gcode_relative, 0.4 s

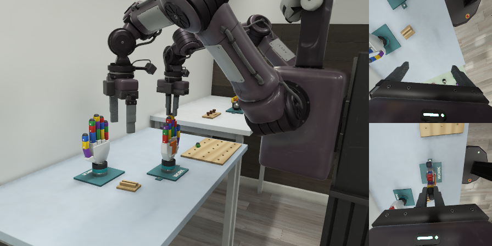R 509 -15 238, 1 0 -100, -99 -14 -1, 15. L 442 310 270, 0 0 -100, -91 41 0, 110. Base. Camera -105 860 466, 52 -82 -24, -84 -54 5

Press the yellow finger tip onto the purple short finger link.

T1 G91 G1 X1.1 Y0.7 Z12.6 A0.0 B0.1 C0.2 S28.0
T2 G91 G1 X0.9 Y0.6 Z-0.6
M100 (base) -0.1 0.0 0.0
